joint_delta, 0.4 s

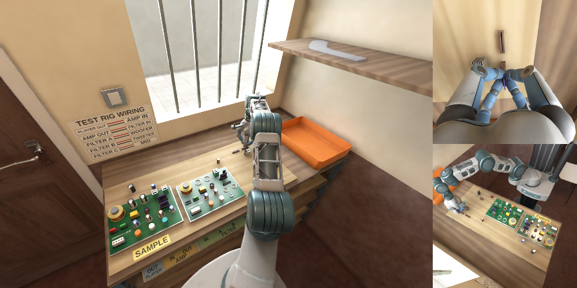R joints 48 -17 54 53 -4 72 20, 622 -381 59, 2 1 -100, 67 -74 0, 11, tips 0 -16 157, 12 0 157, 0 15 156, -17 0 157. Torso joints 573. Base. Camera 15 124 714, 67 -35 -65, -46 -89 0

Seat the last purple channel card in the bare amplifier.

R498501504498501498500489t500508496i492501496m499491496r510501495 B500500500
